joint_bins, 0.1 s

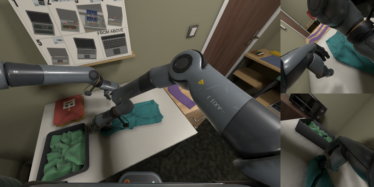R joints 99 8 -117 76 -148 -23 -118, 380 227 45, -7 31 -95, -24 92 32, 31, tips 17 23 123, 26 71 125, 6 69 124, -14 68 121. L joints 88 73 -103 108 122 -31 -46, 548 165 126, 3 1 -100, -25 97 0, 40, tips 17 -19 124, 26 -75 125, 6 -75 125, -15 -75 121. Torso joints 737. Base. Head 0 49. Camera 128 0 640, 66 0 -75, 0 -100 0

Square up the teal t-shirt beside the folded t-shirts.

125 128 129 126 127 125 126 93 128 128 128 128 128 128 128 127 127 128 128 128 128 128 128 128 128 128 128 105 128 128 128 128 128 128 128 128 128 128 128 128 128 128 128 128 128 128
